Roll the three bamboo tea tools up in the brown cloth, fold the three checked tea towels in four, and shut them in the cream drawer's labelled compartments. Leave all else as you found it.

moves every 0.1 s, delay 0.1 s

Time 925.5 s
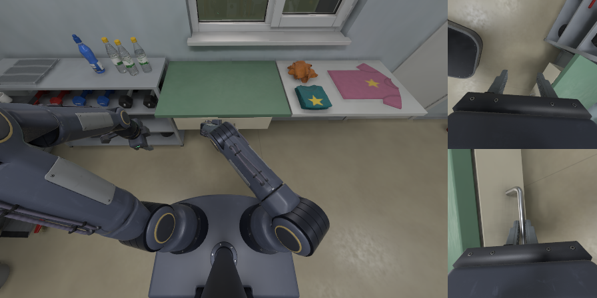C560 R499704411541570558501563423012e501609326 L415644343500596526465475590060e424531273 E500560

R501499502
R501499502
R501499503
hold
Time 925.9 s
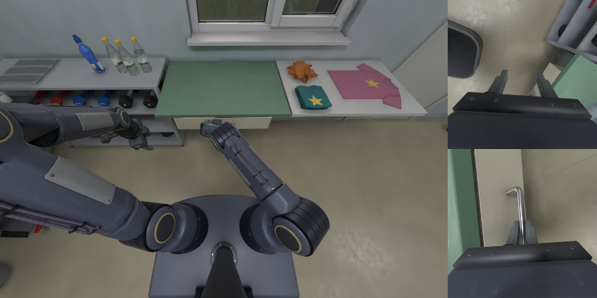C560 R499704412541570558501563423012e501609326 L415644343500596526465475590060e424531273 E500560

hold
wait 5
R501499503501501501505
R501498503
R501498502501501501510
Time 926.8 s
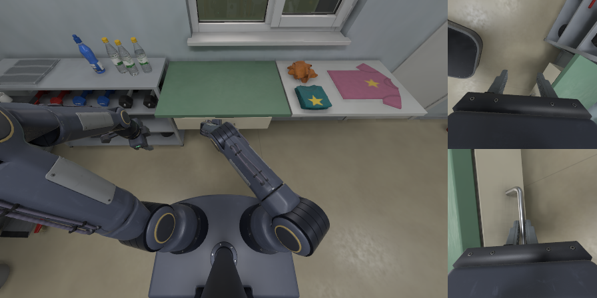C560 R499704412541570558501563422012e501610327 L414644343500596526465475590060e424531273 E500560

R501498502501501501506
R501499497501500500503
hold
R500498497
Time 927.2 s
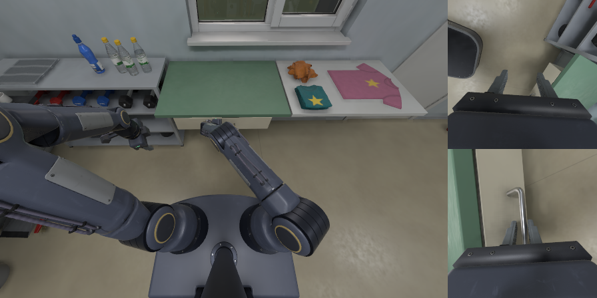C560 R500704412541570559501564423022e501609326 L414644343500596526465475590060e424531273 E500560

hold
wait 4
R500499499
hold
R499497497
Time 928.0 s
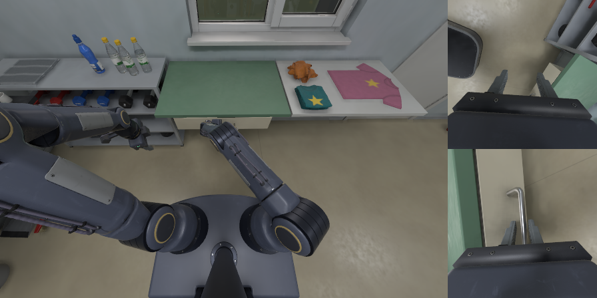C560 R499704411541570559501564423025e501609326 L414644343500596526465475590060e424531273 E500560

R497495495
R495492494
R493491493
R492489491
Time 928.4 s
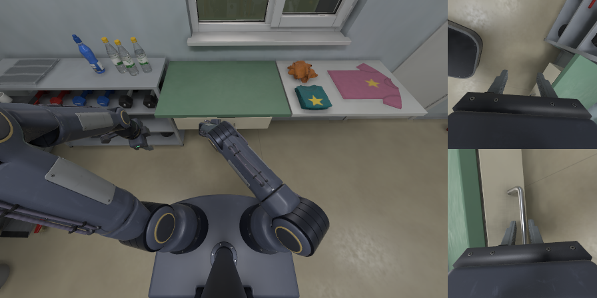C560 R498701409541570559501564423025e500607325 L414644343500596526465475590060e424531273 E500560

R493487490
R494487489
R494487488
R496486488
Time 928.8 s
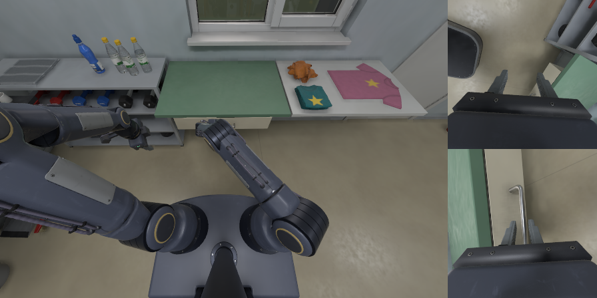C560 R494696405541570559501564423025e497601322 L414644343500596526465475590060e424531273 E500560

R499487488
R503486488499500501505
R508484486498500502500
R513483484498500503500
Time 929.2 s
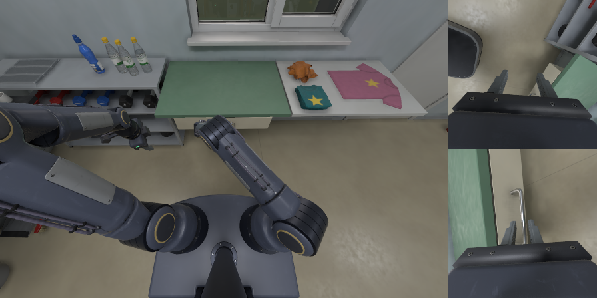C560 R494691400540571558501564423027e495593319 L415644343500596526465475590060e424531273 E500560

R517482482497500504500
R520481480496500505506
R524479479496500505500
R527479478495500505504
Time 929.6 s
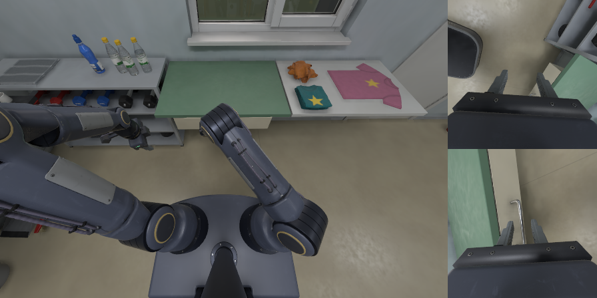C560 R501683392536576555497560420036e498579316 L415644343500596526465475590060e424531273 E500560

R529478478494500506500
R530478478494500507505
R531478477494500507500
R532479477494500507506
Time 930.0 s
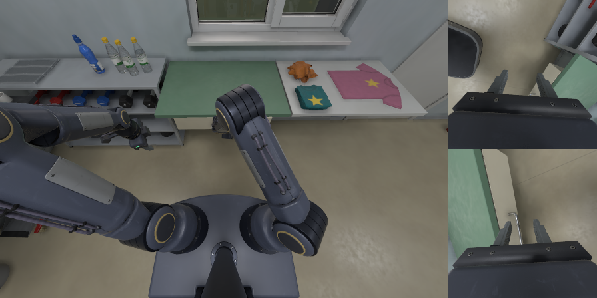C560 R514674383528583549492552415045e509562313 L414644343500596526465475590060e424531273 E500560

R531480478494500507500
R530480479495500507505
R529481479495500507500
R528482480495500506505
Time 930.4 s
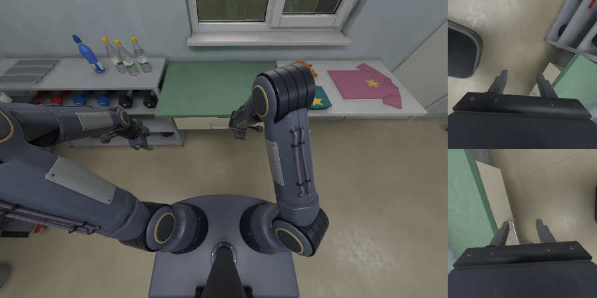C560 R527665374519589542487544411056e527548310 L414644343500596526465475590060e424531273 E500560

R527483482495500505500
R524485484495499505505
R520488487496500505500
R516490489497500504504
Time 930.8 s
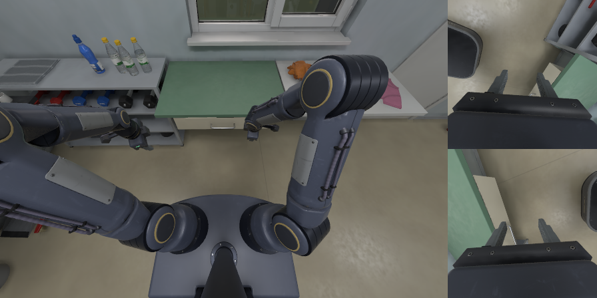C560 R537658367511593535485537408066e548540305 L414644343500596526465475590060e423531273 E500560

R511493492498500502500
R507495494498500501500
R504498497499500501500
R501499499
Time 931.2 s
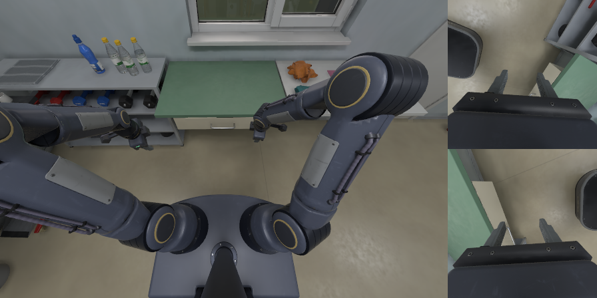C560 R542655364508594532484533407070e557538302 L414644343500596526465475590060e423531273 E500560

hold
hold
hold
hold
